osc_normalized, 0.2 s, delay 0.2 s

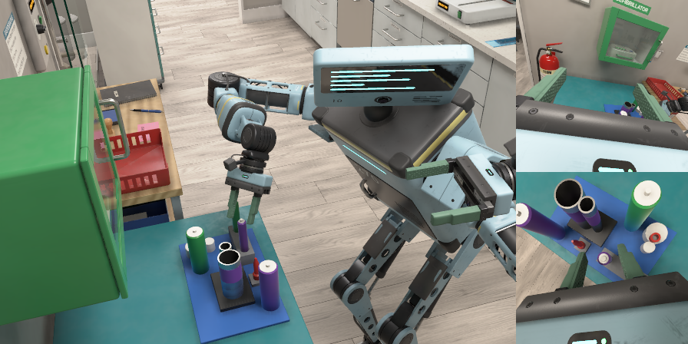R 491 -106 159, 49 27 -83, 48 -88 0, 50. L 384 386 483, 90 -42 -7, -42 -91 4, 110. Base. Camera 961 872 1039, -39 -72 -57, -85 52 -7

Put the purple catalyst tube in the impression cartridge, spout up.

[0.000, 0.000, -0.005, 0.000, 0.000, 0.000, 0.09, 0.000, 0.000, 0.000, 0.000, 0.000, 0.000, -1.00, 0.000, 0.000, 0.000]
